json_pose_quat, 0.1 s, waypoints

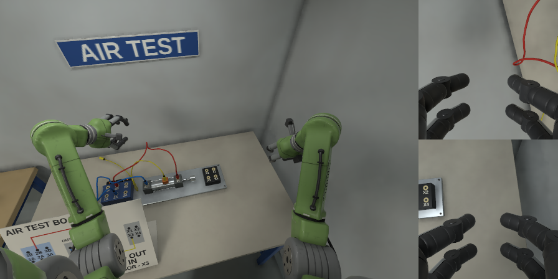R 549 -245 314, 42 7 -90, 17 -99 0, 26, tips 18 -21 147, 18 21 147, -18 21 146, -18 -21 146. L 591 346 380, 75 -14 -64, -63 12 -77, 40, tips 18 28 146, 18 -28 146, -18 -28 147, -18 28 147. Base. Camera 112 2 862, 68 2 -73, 3 -100 0
{"right": {"position": [0.549, -0.245, 0.314], "rotation": [0.018, -0.972, -0.082, -0.218], "gripper": 0.026, "thumb": [0.018, -0.021, 0.147], "index": [0.018, 0.021, 0.147], "middle": [-0.018, 0.021, 0.146], "ring": [-0.018, -0.021, 0.146]}, "left": {"position": [0.591, 0.346, 0.380], "rotation": [0.272, -0.580, 0.696, -0.325], "gripper": 0.040, "thumb": [0.018, 0.028, 0.146], "index": [0.018, -0.028, 0.146], "middle": [-0.018, -0.028, 0.147], "ring": [-0.018, 0.028, 0.147]}, "base": [0.000, 0.000, 0.000]}

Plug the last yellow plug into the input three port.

{"right": {"position": [0.548, -0.247, 0.315], "rotation": [0.018, -0.972, -0.083, -0.219], "thumb": [0.018, -0.021, 0.146]}, "left": {"position": [0.590, 0.344, 0.380], "rotation": [0.273, -0.579, 0.698, -0.319], "gripper": 0.039, "thumb": [0.018, 0.028, 0.147], "index": [0.018, -0.028, 0.147]}, "base": [0.010, 0.005, 0.036]}
